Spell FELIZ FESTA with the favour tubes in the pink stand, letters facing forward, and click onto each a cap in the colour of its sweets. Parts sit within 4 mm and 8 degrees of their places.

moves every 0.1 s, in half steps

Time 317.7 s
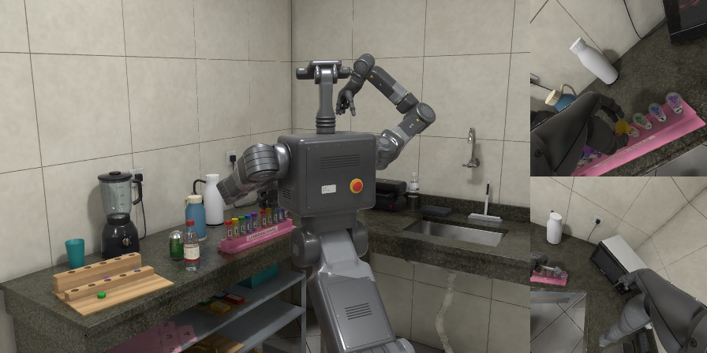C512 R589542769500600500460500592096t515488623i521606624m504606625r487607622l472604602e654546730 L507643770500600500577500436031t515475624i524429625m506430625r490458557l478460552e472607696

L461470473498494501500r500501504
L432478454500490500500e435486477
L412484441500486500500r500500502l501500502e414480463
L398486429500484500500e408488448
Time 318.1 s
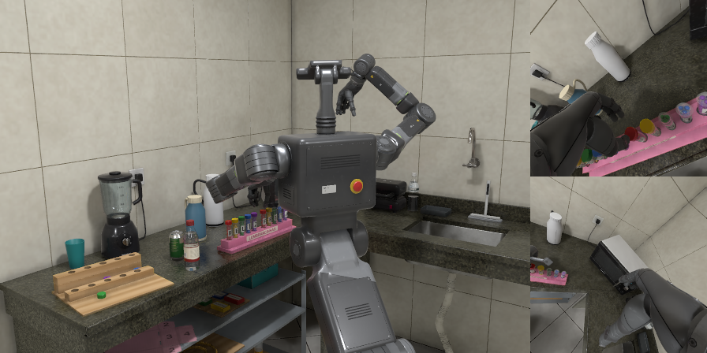C512 R589542769500600500460500592096t515488623i521606624m504606625r487607622l472604602e654546730 L495639762500600500581500442033t515477624i524429625m506429625r490459562l478461556e460604691

L394490424500484500500r500500502e416500435
L393494420497482499500r500500502l500500502e419504427
L392494418498482501500e423500421
L396494419500482500500r500500502l500500502e428498417
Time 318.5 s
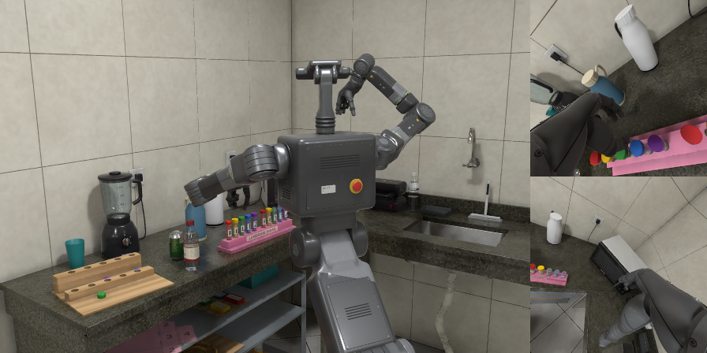C512 R589542769500600500460500592096t515488623i521606624m504606625r487607622l472604602e654546730 L473637746500600500588500452033t515477624i524429625m506429625r490459564l479461559e443604677

L396494417500482500500e430494407
L397496414500482500500e437490402
L398496412498484501500e442484398
L401498410498484501500e449480395
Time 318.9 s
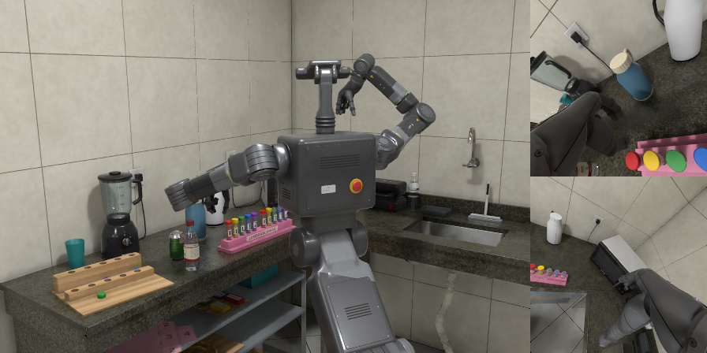C512 R589542769500600500460500592096t515488623i521606624m504606625r487607622l472604602e654546730 L455637732500600500592500462033t515477624i524429625m506429625r490459565l479461560e430603657

L403496408500482500500e454474391
L406498404500482500500e461466386
L408498405500482500500e469458385
L409498403498482501500
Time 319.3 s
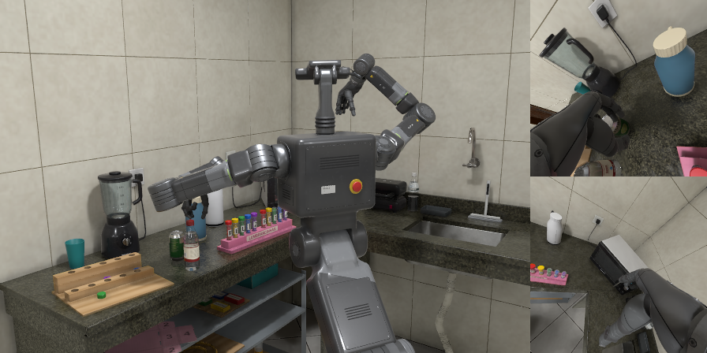C512 R589542769500600500460500592096t515488623i521606624m504606625r487607622l472604602e654546730 L433637711500600500597500474033t515477624i524429625m506429625r490459565l479461560e422596634

L415498401498482501500
L418500397500484500500
L420500396500484500500
L421500394500482500500
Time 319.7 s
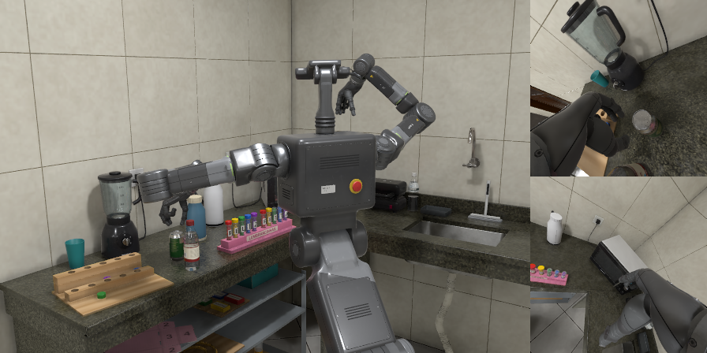C512 R589542769500600500460500592096t515488623i521606624m504606625r487607622l472604602e654546730 L416637690500600500599500486033t515477624i524429625m506429625r490459565l479461560e420582611

L424502392500482500500
L426504390500482500500
L430506390498484501500
L434508389498484501500
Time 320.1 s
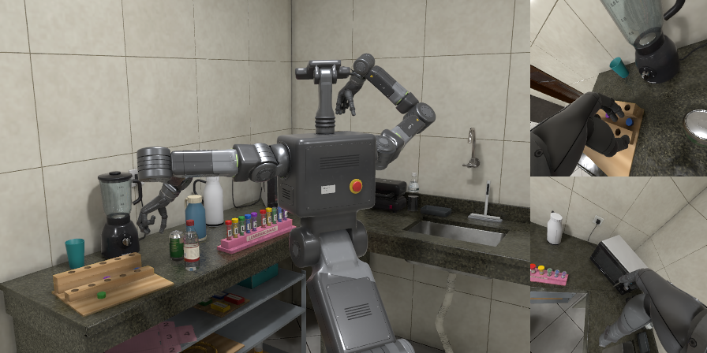C512 R589542768500600500460500592096t515488623i521606624m504606625r487607622l472604602e654546730 L402638669500600500600500498033t515477624i524429625m506429625r490459565l479461560e425563593

L433512387500484500500
L435514386500482500500
L438518389500484500500
L439524386500484500500
